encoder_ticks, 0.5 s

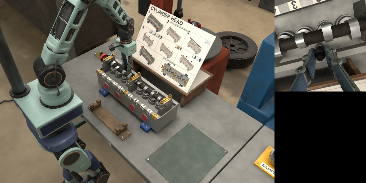R joints 12 29 19 117 -16 36 16, 455 31 159, 1 0 -100, -3 100 0, 22. Torso joints 426. Base. Camera -248 -859 1120, 46 53 -71, 75 -66 0
2183,2375,2265,3383,1869,2456,2230,22,426,0,0,2048

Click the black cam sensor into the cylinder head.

2187,2363,2270,3385,1877,2468,2222,0,426,0,0,2048
